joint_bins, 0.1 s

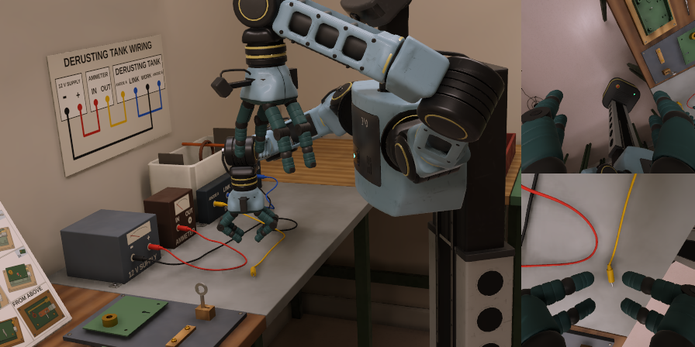R joints 52 49 -63 128 69 -102 -95, 358 -151 72, -1 0 -100, -97 24 1, 29, tips 19 -22 109, 19 23 109, -19 23 109, -19 -23 109. L joints 169 64 -134 99 -56 115 -35, 362 360 408, 0 0 -100, 43 -90 0, 112, tips 19 66 131, 19 -66 131, -19 -66 131, -19 66 131. Torso joints 683. Base. Camera 506 1359 664, -12 -96 -27, -99 14 -7

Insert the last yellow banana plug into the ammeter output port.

128 127 128 128 128 127 129 66 128 128 128 128 128 128 128 128 128 128 128 128 128 128 128 128 128 128 128 255 128 128 128 128 128 128 128 128 128 128 128 128 128 128 128 128
